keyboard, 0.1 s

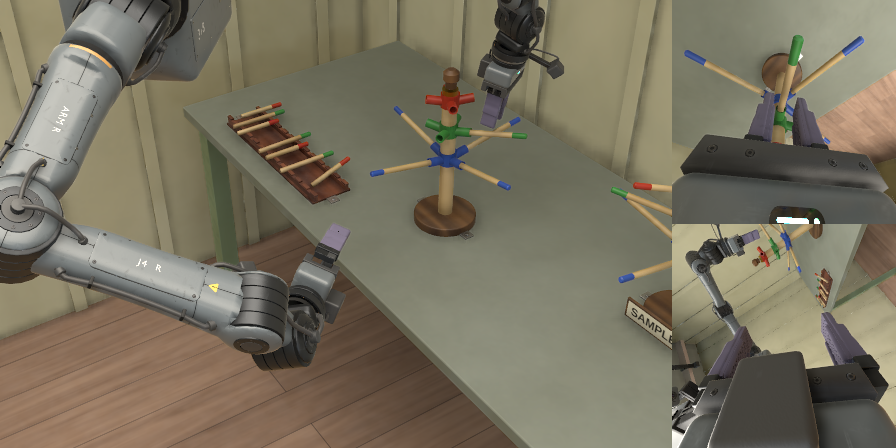R -39 825 1025, 25 18 95, -35 93 -9, 94. L 271 887 1537, -15 98 8, -47 0 -88, 27. Base. Camera 1156, -2 59 80, 100 3 0

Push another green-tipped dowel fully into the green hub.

R> r5 L> r4
